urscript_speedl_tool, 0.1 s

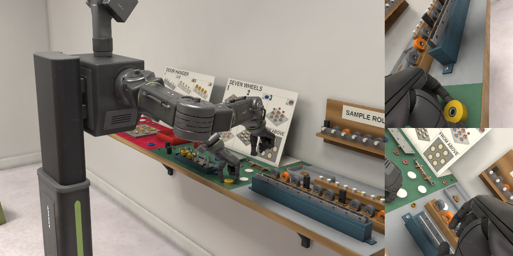R 216 486 1440, 0 100 0, 60 0 80, 12, tips 14 22 91, 14 57 92, 5 36 62, -9 34 55, -18 33 50. L 136 627 1572, 0 100 0, -97 0 24, 20, tips 13 -15 105, 12 -58 106, 5 -36 62, -8 -34 55, -18 -33 50. Base. Camera 640, 0 27 96, 100 -1 0

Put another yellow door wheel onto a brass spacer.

speedl(in_tool([0.000, 0.000, 0.000, 0.00, 0.00, 0.00]), a=5) # right
rq_move(216) # right
set_thumb([0.000, 0.000, 0.000]) # right
set_index([0.000, 0.000, 0.000]) # right
set_middle([0.000, 0.000, 0.000]) # right
set_ring([0.000, 0.000, 0.000]) # right
set_little([0.000, 0.000, 0.000]) # right
speedl(in_tool([0.000, 0.000, 0.000, 0.00, 0.00, 0.00]), a=5) # left
rq_move(243) # left
set_thumb([0.000, -0.010, -0.004]) # left
set_index([0.004, 0.020, -0.012]) # left
set_middle([0.000, 0.000, 0.000]) # left
set_ring([0.000, 0.000, 0.000]) # left
set_little([0.000, 0.000, 0.000]) # left
set_base([0.000, 0.000, 0.00])
